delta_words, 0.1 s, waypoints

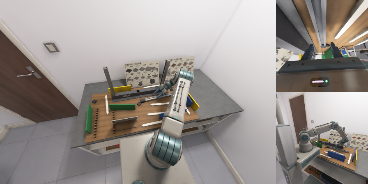R 198 770 624, -68 71 -18, 26 0 -97, 54. Base. Head -11 49. Camera 855, 0 76 65, 100 0 0

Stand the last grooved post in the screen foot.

R down 41 tipaway 0 E501500
